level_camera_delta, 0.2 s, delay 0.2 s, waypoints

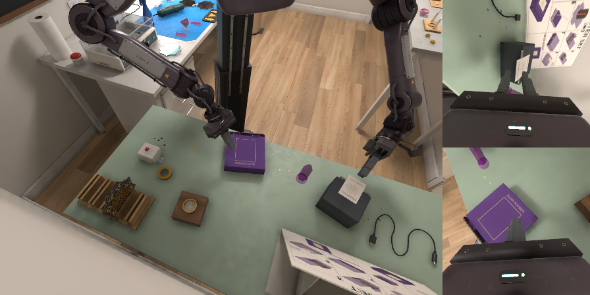R 33 663 470, 44 81 -39, -69 3 -72, 0. L 483 668 354, -58 46 -67, -31 -89 -35, 24. Base. Camera 757, -1 82 57, 100 1 0

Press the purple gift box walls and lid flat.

R535503468497465501500 L500500500 B500500500
